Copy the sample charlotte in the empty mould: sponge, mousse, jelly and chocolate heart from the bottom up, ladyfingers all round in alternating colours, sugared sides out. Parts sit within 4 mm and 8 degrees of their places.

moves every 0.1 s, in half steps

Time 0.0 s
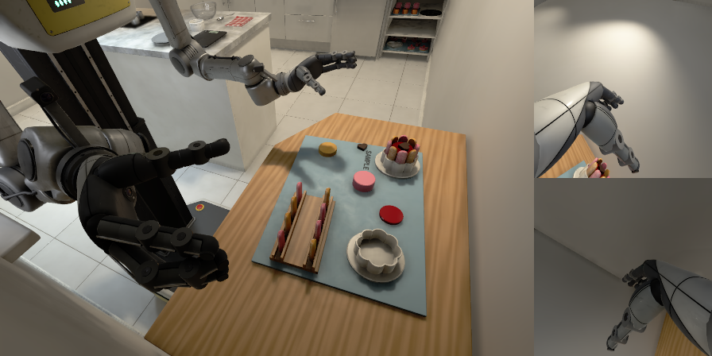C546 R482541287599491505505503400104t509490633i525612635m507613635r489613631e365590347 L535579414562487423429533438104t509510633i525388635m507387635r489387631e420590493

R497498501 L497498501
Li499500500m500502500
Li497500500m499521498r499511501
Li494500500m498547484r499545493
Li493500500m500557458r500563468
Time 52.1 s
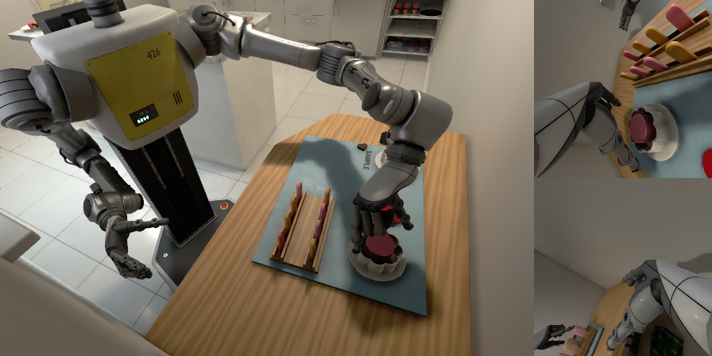C546 R421628328599497488488506401104t509490633i525612635m507613635r489613631e324632429 L544619320519587455591502542073t509510633i516388634m507453580r489456571e541582434

hold
L500484504504496501500t501495501i500504501
L507470511507492505500t501491501i500507501
L515470523511490506500t502489501i500510501
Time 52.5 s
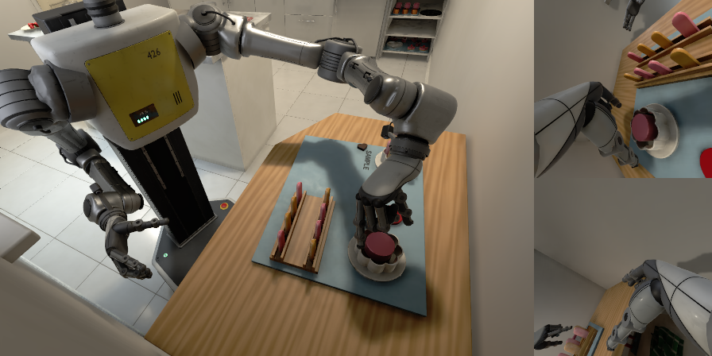C546 R421628328599497488488506401104t509490633i525612635m507613635r489613631e324632429 L546615322518589459589502545063t510503634i516394636m507453580r489456571e541580434

L525480537512490507500t502490500i500510500
L533488549514488507500t502491499i500510500
L541494556516484508500t502491496i500510496e511478528
L542500558517484511500t501495498i500504499e508482529
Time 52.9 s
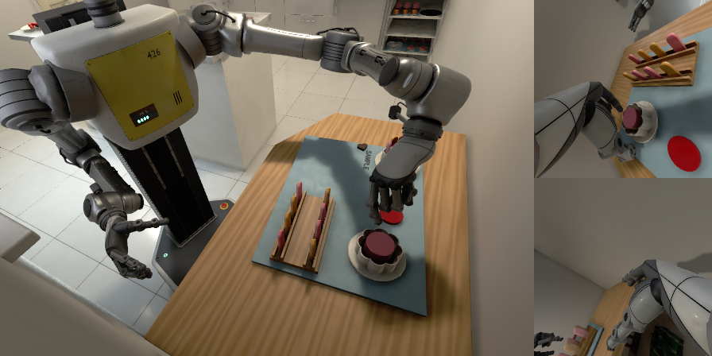C546 R421628328599497488488506401104t509490633i525612635m507613635r489613631e324632429 L554613333516594471584502555043t512490632i516409634m507453580r489456571e543576440

L542504558517484513500t500493500i500507499m500500499r500500498e507486526
L537520550519482513500t500499498i500501498m500500501r500501500
L528538538519482513500t500499499i500501500m500500501r500501500
L521550525517484513500t500495499i500504500m500500498r500500499
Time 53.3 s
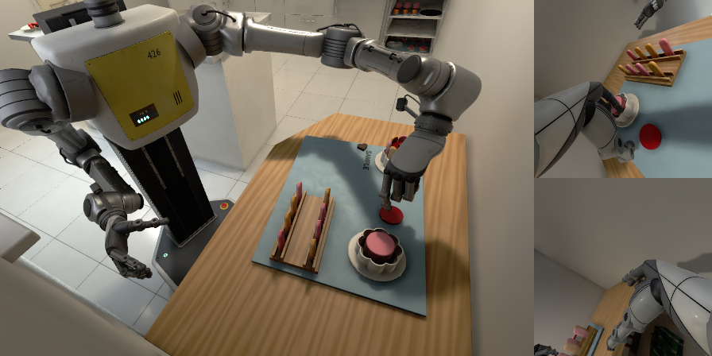C546 R421628328599497488488506401104t509490633i525612635m507613635r489613631e323632429 L560618343510598483577503564039t513487631i516411633m507453580r489457571e544575444

L511554515515486512500t500500498i500500497m500500499r500499500
L505554508514486509500t500498499i501502499
L501550503510488508500t500495499i501505499m500500498r500499498
L499542502506492507500t500502500i500498500m500500501r500500501
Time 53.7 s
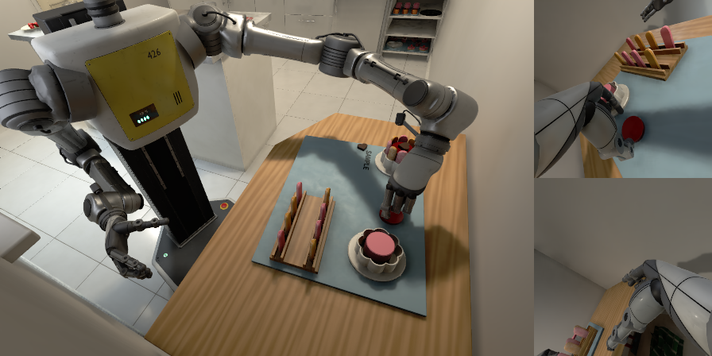C546 R421628328599497488488506401104t509490633i525612635m507613635r489613631e324632429 L562632345502600494569503572032t514482630i517416632m507453578r489456570e543580442

L500530500505494504500t500499500i500501499m500500501r500501500
L498514499t500496499i500505498m500500498r500500498
Lt500492499i500509498
L497498501t499505501i499496500m500500502r500500502
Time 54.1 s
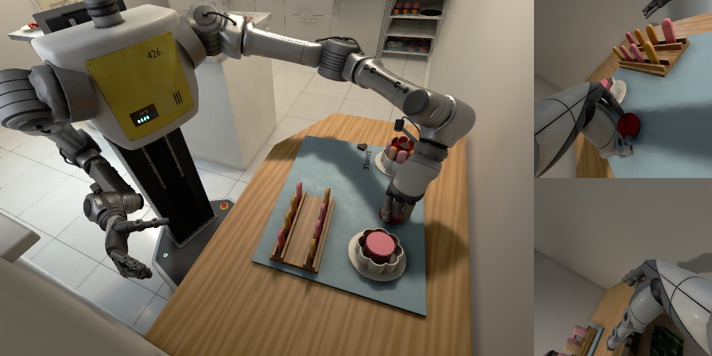C546 R421628328599497488488506401104t509490633i525612635m507613635r489613631e324632429 L562635345501600496567503574026t514479629i517420630m507453577r489456568e542582441

Lt499508499i499491500
Lt499507499
hold
hold
L496498500t500499498i500502498
